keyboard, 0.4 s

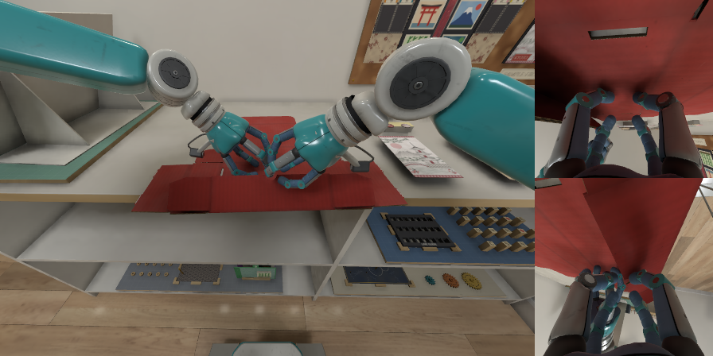R 21 208 256, -60 76 25, -66 -29 -70, 26, tips 0 -20 123, 19 0 123, 0 20 123, -20 0 123. L -15 239 314, 64 77 0, -53 44 73, 37, tips 0 25 123, 26 0 123, 0 -25 123, -25 0 123. Base. Head 0 42. Camera 1064, 0 67 75, 100 0 0

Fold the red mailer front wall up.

R> d2 r5 s5 k1 e3 j1 x1 index 1 0 0 L> z6
